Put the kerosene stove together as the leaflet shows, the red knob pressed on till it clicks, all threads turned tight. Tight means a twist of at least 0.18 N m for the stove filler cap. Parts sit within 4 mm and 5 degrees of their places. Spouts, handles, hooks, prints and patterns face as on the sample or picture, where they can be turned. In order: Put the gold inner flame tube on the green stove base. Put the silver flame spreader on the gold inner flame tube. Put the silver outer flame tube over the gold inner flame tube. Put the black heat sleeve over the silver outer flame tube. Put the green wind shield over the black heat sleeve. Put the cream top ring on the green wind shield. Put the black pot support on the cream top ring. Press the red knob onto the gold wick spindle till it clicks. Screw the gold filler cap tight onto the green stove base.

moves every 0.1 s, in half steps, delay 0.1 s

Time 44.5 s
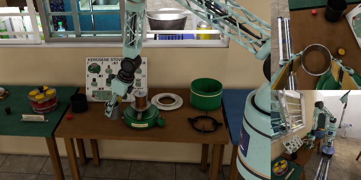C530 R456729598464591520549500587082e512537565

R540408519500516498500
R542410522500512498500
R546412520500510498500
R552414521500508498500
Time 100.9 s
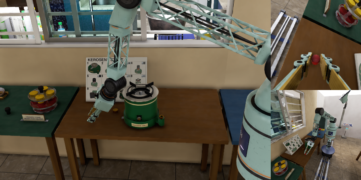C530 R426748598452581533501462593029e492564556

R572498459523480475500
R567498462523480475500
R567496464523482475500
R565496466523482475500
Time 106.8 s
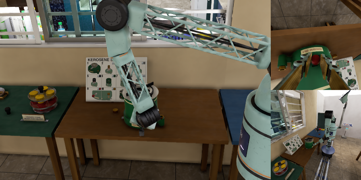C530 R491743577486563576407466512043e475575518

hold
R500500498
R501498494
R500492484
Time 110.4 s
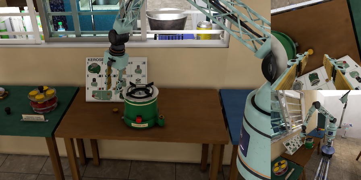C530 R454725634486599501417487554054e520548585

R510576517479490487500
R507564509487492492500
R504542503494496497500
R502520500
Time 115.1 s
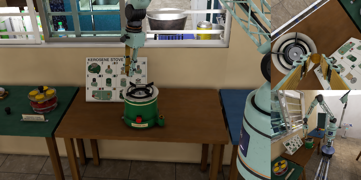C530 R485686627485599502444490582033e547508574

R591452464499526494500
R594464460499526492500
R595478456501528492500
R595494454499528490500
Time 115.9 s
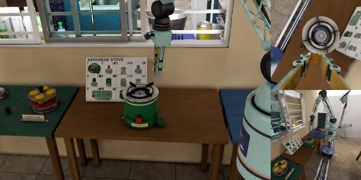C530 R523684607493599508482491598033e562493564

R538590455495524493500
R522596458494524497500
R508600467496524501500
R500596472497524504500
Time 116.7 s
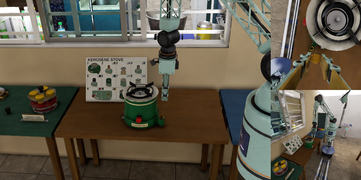C530 R528715596495600506509495599033e545514578

R495516495497504504500
R497514496497504504500
R498516498497504504500
R499516496498504502500
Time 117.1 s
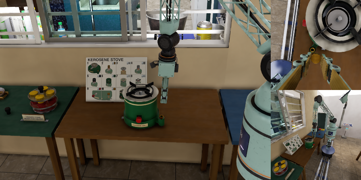C530 R527718595493600505513496599033e543517580

R497516496500504502500
R496516497500504502500
R498516498500504502500
R499516496500504502500
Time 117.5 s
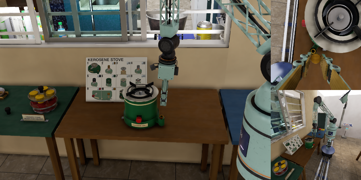C530 R527722594492600504516497599033e541520582

R497518496499504504500
R491538493497510506500
R485562490497516508500
R487556492497512508500
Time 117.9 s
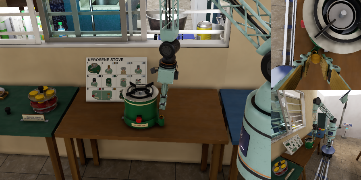C530 R525730593489599504524499597033e537528586

R495534495499506506500
R500512498
hold
hold
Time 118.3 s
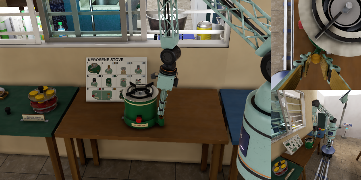C530 R524735592487599504526500596033e535533589

hold
R498502500500500500490
R498506500
R500512500
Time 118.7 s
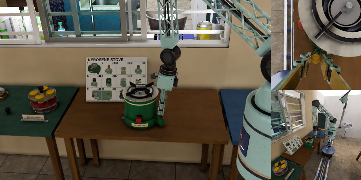C530 R524735592487599504526500596032e535533589

R500516500500500498500
R500518500
R500518500
R500516502
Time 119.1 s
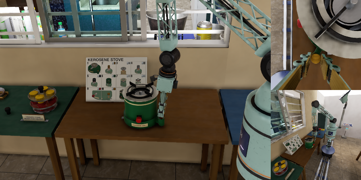C530 R524739592488599504526500597032e533537590

R500512500
R500508500
R500508500
hold
hold
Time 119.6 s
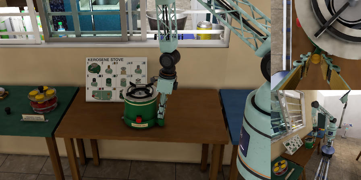C530 R524740592487599504526500596032e533538591

R500508500498514500500
R500508500496530501500
R500508500492552501500
R500508500488568502500
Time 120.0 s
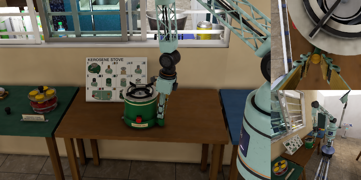C530 R524740592488599505547501588032e532539590

R500508500487574504500
R500506500491576505500
R498506500489578505500
R498506500485578506500
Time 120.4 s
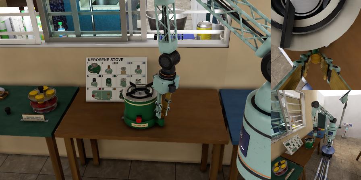C530 R524741592490599506587506548032e531539589

R498506500487576508500
R500506500493576509500
R498504498493576507500
R498504500485578508500
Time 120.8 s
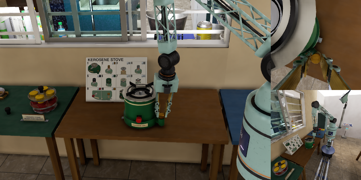C530 R524741592490599506599510493032e530539589

R498504500487580510500
R498504500495576507500
R496504497497576506500
R496504499487576506500
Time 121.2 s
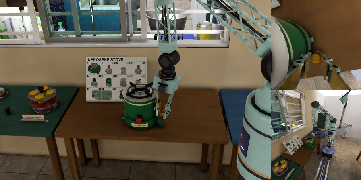C530 R524741592490599506579511440032e531539589

R496504499485580510500
R498502502491576505500
R498502500496578501500
R496502499490576503500
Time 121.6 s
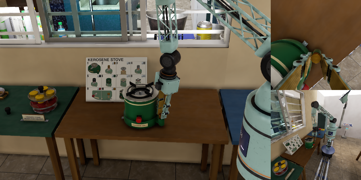C530 R524741592489599505531509405032e531539590

R496502499487576506500
R496502501489572507500
R498502502494554503500
R498502502494532501500
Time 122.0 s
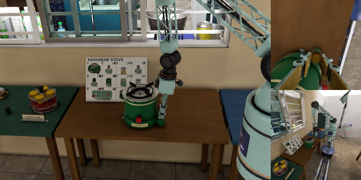C530 R524741592488599505481503402032e532539591

R496502501494516501500
hold
hold
R498502502498500502511
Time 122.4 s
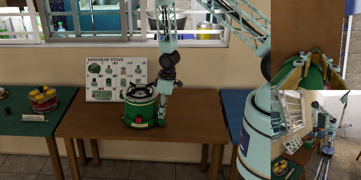C530 R524741592488599504474501403032e532539591

hold
hold
hold
hold
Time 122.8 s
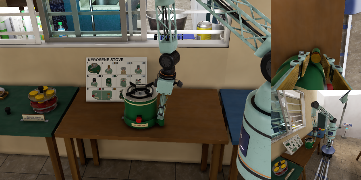C530 R524741592488599503474500403043e532539592

R500496498
R504490497500498500500
R509486493502494500500
R511486491502488500500
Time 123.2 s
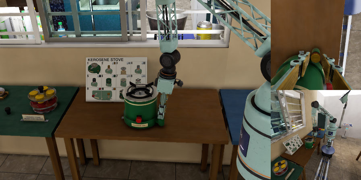C530 R525739592487599504476500403043e533538591

R509490493502476498500
R506496497504466499500
R502500498506448499500
R502500498508430497500
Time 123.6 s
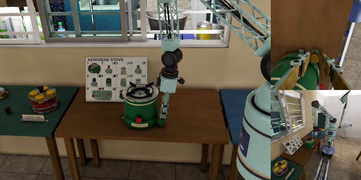C530 R526738591487599504503504400043e534536591

R500500500509424495500
R500500500508424497500
R500500500510424497500
R500500500510422497500
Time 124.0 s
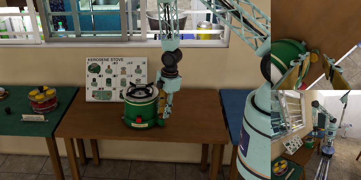C530 R526738591487599503558510419043e534536591

R498500500510422497500
R500500500510424497500
R500500500508424497500
R500500500508424497500
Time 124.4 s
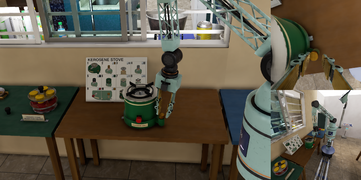C530 R526738590487599503593513467043e534536591

R500500500510424497500
R500500498510422497500
R500500500510422497500
R500500502510424497500
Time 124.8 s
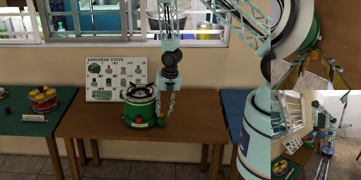C530 R526738591487599503596511526043e534536591

R500500500510424497500
R500500500510424497500
R500500500508424497500
R500500500508422497500
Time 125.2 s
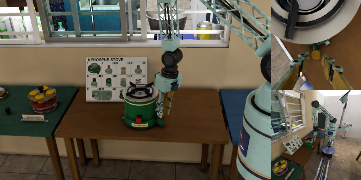C530 R526738591487599503566506575043e534536591

R500500500510422497500
R500500500510424497500
R500500500510424497500
R500500500510424497500
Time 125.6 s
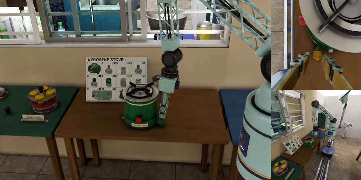C530 R526738591487599503512498599043e534536591

R500500500510424497500
R500500500510422497500
R500500500510422497500
R500500500510424497500
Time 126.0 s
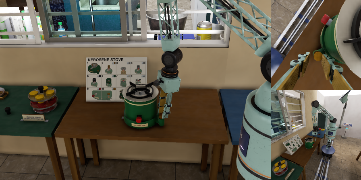C530 R526738591487599503454491589043e534536591

R500500500508424497500
R500500500508424497500
R500500500510424497500
R500500500510422497500
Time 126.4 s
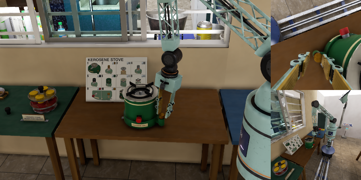C530 R526738591487599503413487548043e534536591

R500500500510422497500
R500500500510424497500
R500500500510424497500
R500500500510424497500
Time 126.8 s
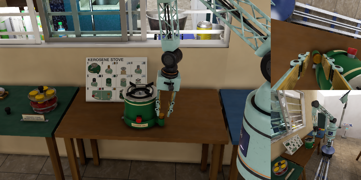C530 R526738591487599503401488490043e534536590

R500500500508424497500
R500500500508426497500
R498502502508440499500
R496504503506458499500
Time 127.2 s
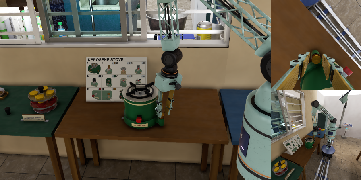C530 R526738591487599503420492440043e534536591

R493508505504474499500
R491512507502484498500
R491512505500492500500
R494510503
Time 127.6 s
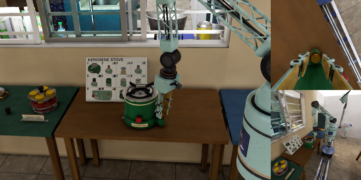C530 R524740592488599503430494429043e533538591

R498506502
hold
hold
R500500502500500500479
hold
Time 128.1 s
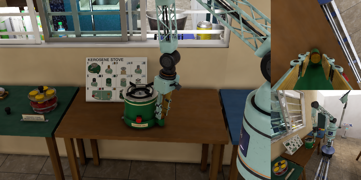C530 R524741592487599503430493429043e533539592

R500500500
hold
hold
hold
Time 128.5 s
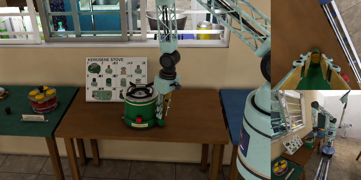C530 R524741592487599503430493429032e533539592

hold
hold
R500498500500514500500
R500498500498530502500
R500498498494550501500
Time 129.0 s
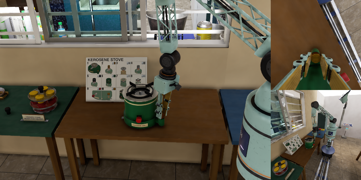C530 R524741592488599504425493434032e532540591

R500498500490566503500
R500500500487574506500
R500500500487576508500
R500500500491576509500
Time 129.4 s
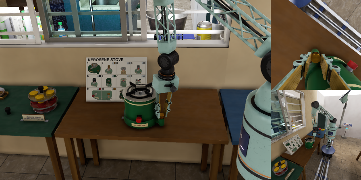C530 R524741592490599503403491479032e532539591

R500500498493576507500
R500500500489574509500
R500500500489574511500
R500500500493576509500
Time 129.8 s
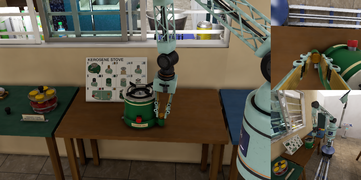C530 R524741592490599501408490537032e533539592

R500500500498576504500
R498500500491576505500
R498500500485576510500
R498500500489574507500
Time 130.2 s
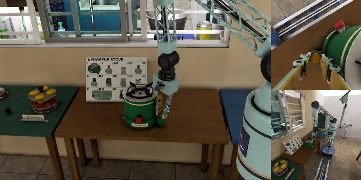C530 R524741592488599502444491582032e534540593

R500500500494574499500
R498500500490576499500
R498500500487576504500
R498500500489574507500
